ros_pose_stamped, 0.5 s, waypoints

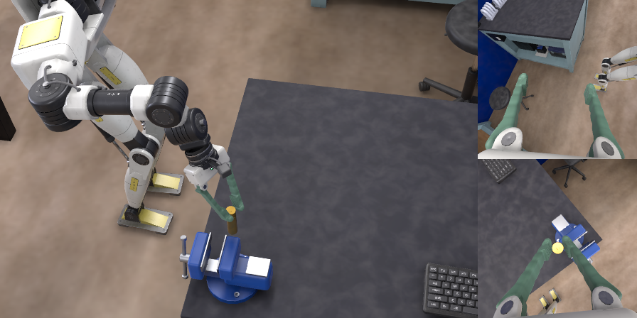R 599 -719 1146, 40 -22 -89, -49 -87 0, 22. L 327 448 1318, 38 -56 -73, -92 -20 -33, 124. Camera 887 -1603 2518, -17 59 -79, 98 21 -6
right_pose: {position: {x: 0.5988, y: -0.7185, z: 1.1463}, orientation: {x: 0.941, y: -0.245, z: 0.228, w: 0.057}}
right_gripper: {position: 0.0223}
left_pose: {position: {x: 0.3273, y: 0.4477, z: 1.3176}, orientation: {x: 0.687, y: -0.628, z: 0.357, w: 0.084}}
left_gripper: {position: 0.1240}

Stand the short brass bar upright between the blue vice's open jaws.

right_pose: {position: {x: 0.5602, y: -0.7694, z: 1.1459}, orientation: {x: 0.934, y: -0.265, z: 0.229, w: 0.066}}
right_gripper: {position: 0.0000}
left_pose: {position: {x: 0.3271, y: 0.4480, z: 1.3175}, orientation: {x: 0.687, y: -0.628, z: 0.357, w: 0.084}}
